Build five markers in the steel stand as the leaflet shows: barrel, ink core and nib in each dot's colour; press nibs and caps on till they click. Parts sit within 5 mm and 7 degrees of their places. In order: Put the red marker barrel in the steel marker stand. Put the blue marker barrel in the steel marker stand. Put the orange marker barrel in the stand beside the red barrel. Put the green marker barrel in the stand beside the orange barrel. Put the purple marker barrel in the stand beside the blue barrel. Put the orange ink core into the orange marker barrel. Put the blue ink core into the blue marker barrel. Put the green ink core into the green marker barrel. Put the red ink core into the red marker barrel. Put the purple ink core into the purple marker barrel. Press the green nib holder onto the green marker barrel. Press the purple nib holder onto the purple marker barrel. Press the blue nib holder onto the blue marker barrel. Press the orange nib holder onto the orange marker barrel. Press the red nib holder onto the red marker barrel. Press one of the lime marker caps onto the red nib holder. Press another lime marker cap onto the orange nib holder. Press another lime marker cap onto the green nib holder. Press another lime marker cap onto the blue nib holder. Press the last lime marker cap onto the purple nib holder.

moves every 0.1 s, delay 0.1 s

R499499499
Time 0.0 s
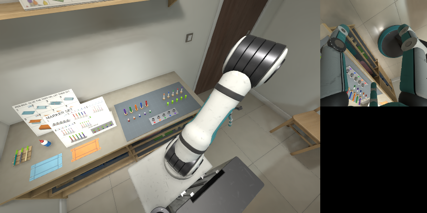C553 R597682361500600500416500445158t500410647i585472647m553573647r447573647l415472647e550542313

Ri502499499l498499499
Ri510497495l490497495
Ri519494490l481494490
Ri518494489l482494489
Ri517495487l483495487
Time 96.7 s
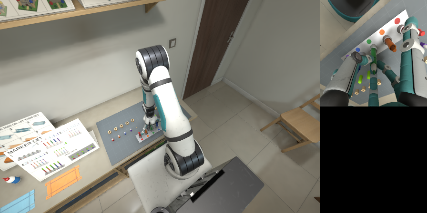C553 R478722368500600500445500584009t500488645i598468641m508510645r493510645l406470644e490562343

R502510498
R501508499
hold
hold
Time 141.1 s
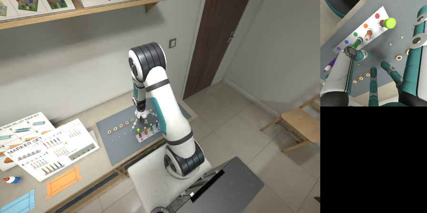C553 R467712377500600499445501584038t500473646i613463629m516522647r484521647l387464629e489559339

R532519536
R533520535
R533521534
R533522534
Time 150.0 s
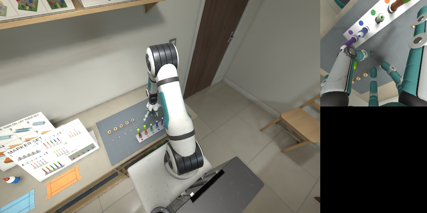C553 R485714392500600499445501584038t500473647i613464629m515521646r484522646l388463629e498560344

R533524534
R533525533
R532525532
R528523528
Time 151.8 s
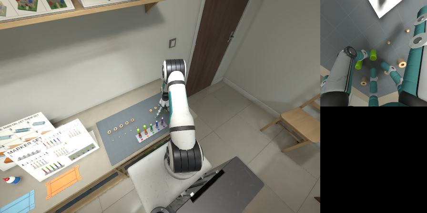C553 R508734417500600500445500584038t500473647i613464629m515521646r484522646l387463629e512585362

R500508499t500504500m498497500r502498500
R500517499t500507500m496495500r504495500
R500518499t500510500m494492500r505493500
R500514499t500510500m493491500r506491500
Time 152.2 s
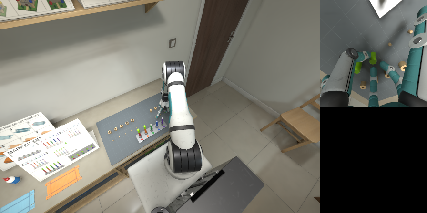C553 R508739417500600499445501584029t500478647i613464629m513518647r486519646l387463629e512588364

R501507499t500505500m497496500r506492500
R501502499t500505500m497495500r503496500
Rt500501499m499498499r500500499
Rt500508495i498500502m495494496r503495496l502501502
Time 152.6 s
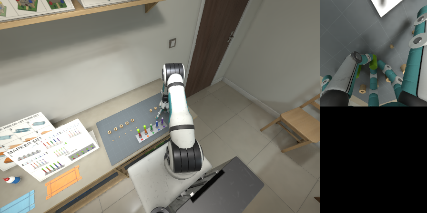C553 R508742417500600500445500584015t500485648i613464629m509512648r491513647l387463629e512591365

Rt500514491i495502505m492490492r507491493l505502505
R500499499t500512493i494502505m494491494r506492495l506502505
Rt500512493i493502506r507491494l506502505
Ri494502505m494490494l506502505
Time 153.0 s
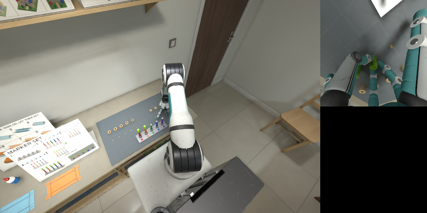C553 R508742417500600500445500584012t500486646i607465634m508511646r491512646l392465634e512592365

R500497499t500513493i494502505l506502505
R500486499l506502504
R499474497i497501502l506502504
R494463490m493490493l506502504
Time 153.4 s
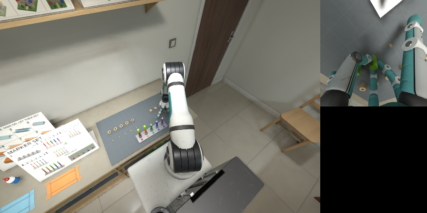C553 R508736417500600500445500584012t500486646i601467640m508511646r491512646l400468640e512587363

R489459480r506491495l507502504
R483461471t500513492i498501501r506490494
R479466465t500515491i497501502m492488492r508489493
R476471462t500517489i496501502m491487490r509488491l503501501
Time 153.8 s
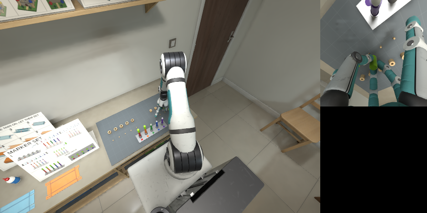C553 R501720406500600500445500584012t500486646i598468641m508511646r491512646l407470643e508570354

R476474460t500518489m490486490r509487491l503501501
R475477458i497501501l503501501
R475479457i497501502
R475481457i496501502
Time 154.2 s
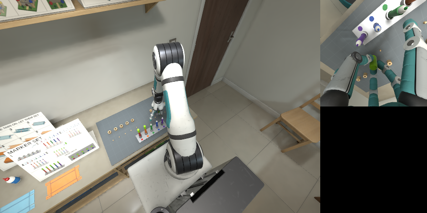C553 R490710388500600500445500584012t500487646i594469643m508511646r491512646l410471645e502557342

R475483458
R477486461
R481489467i498501501m491486490
R486494476
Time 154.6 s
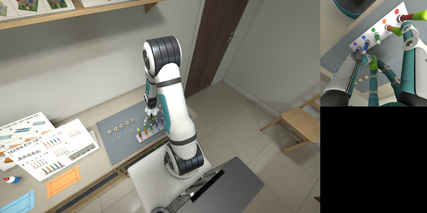C553 R480704372500600500445500584012t500487646i591470645m508511646r491512646l411471645e497549332

R491498484t500515491i498501501m492488492r508490493
R496499492t500513492m493489493r507491494l501500501
Rt500512493m494490494r506492495
hold
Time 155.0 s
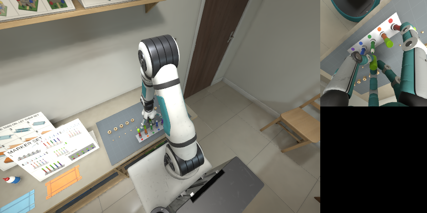C553 R477703368500600500445500584012t500486646i589471645m508511646r491512646l411471645e496548330

hold
hold
R502507499
R503514498
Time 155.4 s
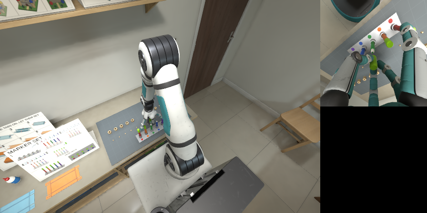C553 R477705368500600500445500584012t500486646i589471645m508511646r491512646l411471646e495549331

R503517499
R502516499
R501516499
R501515499
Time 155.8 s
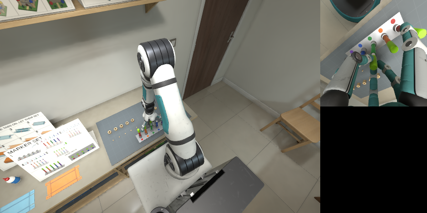C553 R478712367500600499445501584012t500486646i589471645m508511646r491512646l411471646e493554336

R502513500
R502510499
R502507498t500513492m492489492r506491494
Rt500515491r507489493
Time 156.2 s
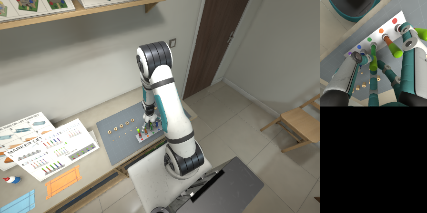C553 R478716368500600500445500584012t500487646i589471645m508511646r491512645l411471646e492556339

Rt500517490m491487491r508488492
Rt500517489m490487490r509488492
R501504499t500513492m493490493r507491494
R501501499t500505498m497496498r502497498
R501498499t500499500m501500500r499500500
R501498499
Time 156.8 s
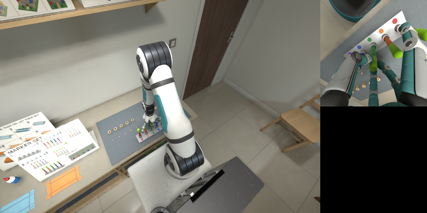C553 R478715368500600500445500584013t500486646i589471645m508511646r491512646l411471646e492556338

Rt500499500m500501500r500501500
Rm500501500r500501500
Rt500498500m502502500r498502500
Rt500492500i508497496m505507500r495506500l492497496
R501497500t500488500i513496492m507509500r494509500l487496492
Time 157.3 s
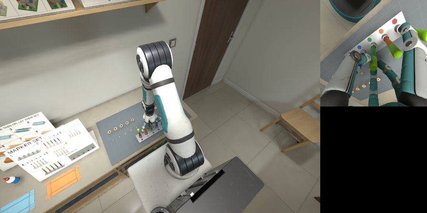C553 R478715367500600500445500584018t500483646i589471645m510513646r489514646l411471646e492556338

R501487501t500491500i516495489r496507500l487496492
R501476504i515495489r498504501l487496491
R504474519l489496492
R509480535i506498495l491497493
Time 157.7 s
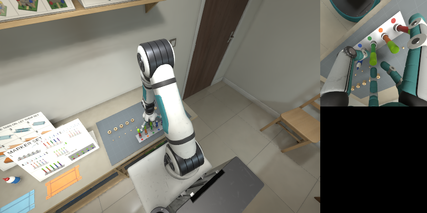C553 R478708369500600500445500584038t500473646i607465634m516521646r484522646l395466636e495551334

R518493543i504499497l495498495
R526506544l497499497
R530514542
R531517540
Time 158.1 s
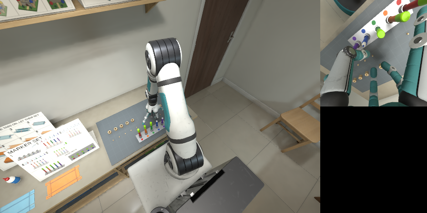C553 R486707387500600499445501584039t500473646i613464629m516522646r484522647l390464632e502557342

R532519537l496499497
R533521536
R533523535l498500498
R532524534
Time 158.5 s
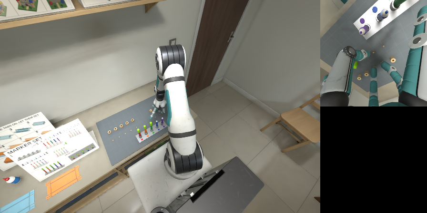C553 R500716404500600499445501584039t500473646i613464629m516522646r484522647l387463629e509568353

R532525533
R531525532
R528523528
R524520523
